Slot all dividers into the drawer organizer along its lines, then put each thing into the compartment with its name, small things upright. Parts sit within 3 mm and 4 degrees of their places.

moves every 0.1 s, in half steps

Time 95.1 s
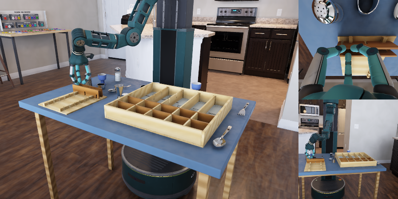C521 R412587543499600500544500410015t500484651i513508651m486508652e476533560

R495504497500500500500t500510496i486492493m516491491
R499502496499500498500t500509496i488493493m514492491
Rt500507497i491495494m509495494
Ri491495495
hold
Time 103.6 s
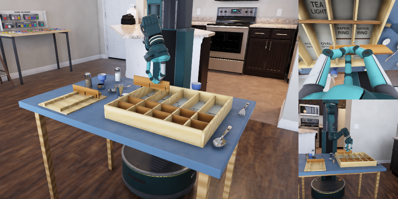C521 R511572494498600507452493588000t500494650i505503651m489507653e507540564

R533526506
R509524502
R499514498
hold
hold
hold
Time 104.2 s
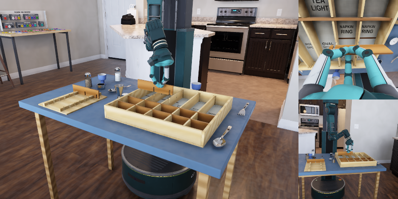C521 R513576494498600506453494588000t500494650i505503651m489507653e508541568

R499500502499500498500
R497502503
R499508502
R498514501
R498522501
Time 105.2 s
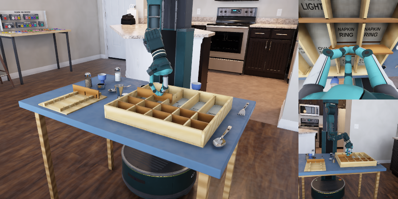C521 R513586494499600506453494588000t500494650i505503651m489507653e508541571

R500530500
R501532502
R500522500
R500508500
hold
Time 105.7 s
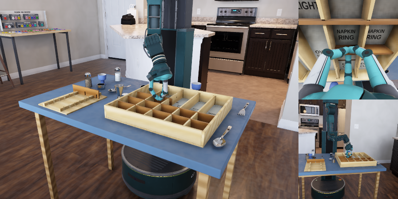C521 R513591495499600506453495588000t500495650i505503651m489507653e508541572

hold
Rt500523483i469482470m536479468
Rt500510493i484490486m522487484
Rt500493501i503502499m502499497
Rt500487503i511506502m495503500
Rt500486503i511506502m494503500
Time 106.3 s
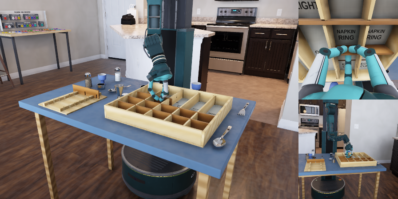C521 R513592495499600506453494588013t500485652i511506651m486508652e508541572

Rt500490502i511506503m495503501
Rt500497500i508505502m498501500
Rt500501500i508505502
R496488501i508505502
R496464501i508505502
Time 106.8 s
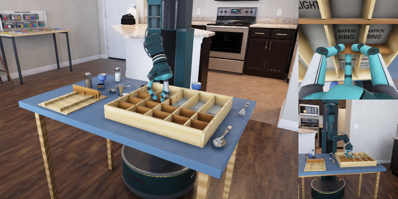C521 R513590495499600506453494588024t500481653i518511652m483510652e508541572

R482450501499504498500i505503502
R454452500500508494500i498499500
R421460499501514489500i496498499
R392464501503522487500
R376466503501526487500
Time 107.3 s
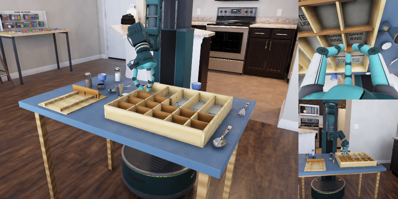C521 R495578495508599506465497594023t500481653i518510652m483510652e505541568

R371466506499528490500
R369470515500534492500
R373476527501538496500
R377488542502544499500
R382502555504552507500
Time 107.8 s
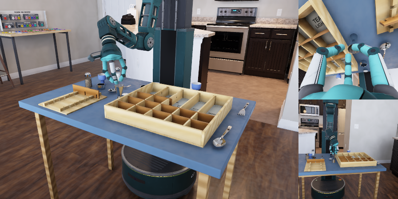C521 R461573502515599501499499600023t500481653i517510652m483510652e495539564

R389514564505558511500
R395522570508560514500
R398526574506558515500
R404526572502552516500
R421528561502542514500
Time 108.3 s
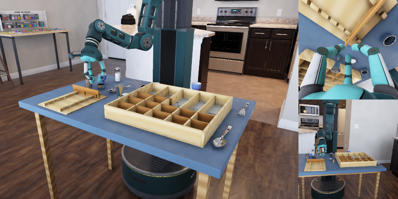C521 R434578520504600500548498588023t500481653i517510652m483510652e493539569

R447530542501528512500
R471526523500514508500
R490514509
R501504502501502502500
R502500499
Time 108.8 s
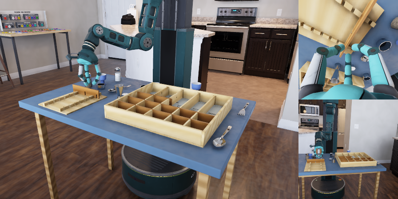C521 R428582525500600499557500583023t500481653i517510652m483510652e494540571

hold
R502506499t500501500
R504518499502498501500t500507497i492495496m508495496
R506528498t500502500i498499500m501499500
R504530499t500505498i495497498m505497498
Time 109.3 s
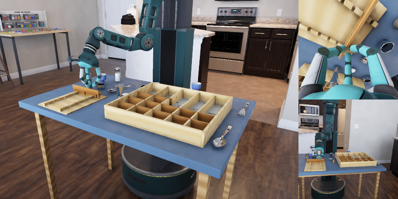C521 R429587524500600501556500583015t500484652i513508651m487508651e495540572

R502528499t500511495i487493493m513493493
R500524500t500501500i499500500m500500501
R500518500t500494503i505503504m495503504
Rt500493503i508505505m492504505
Rt500496502i506504504m494503503
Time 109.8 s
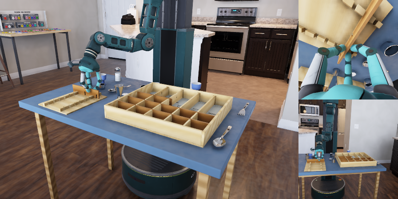C521 R429591524500600501556500583018t500483653i514508653m485508653e496540572

Rt500499500i502501500m499501500
Rt500501500i499500500
Ri499499499
hold
R500498500
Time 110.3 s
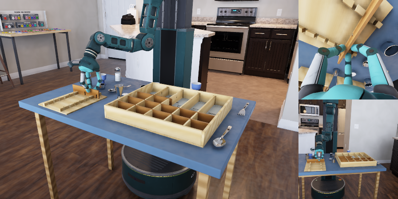C521 R429591524499600500556500583018t500483653i515508652m485509652e496540572

hold
hold
R501500502
hold
Rt500504500i498499500m502499500
Rt500506500i496498500m504498500
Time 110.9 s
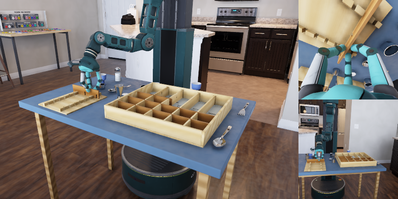C521 R429591525499600500556500583017t500484653i514508652m485508652e496540572

Rt500506500m504498500
Rt500501500i496497500m505497500
Rt500500499i500500499m505497500
Rm506497500
Ri501501500m506496499
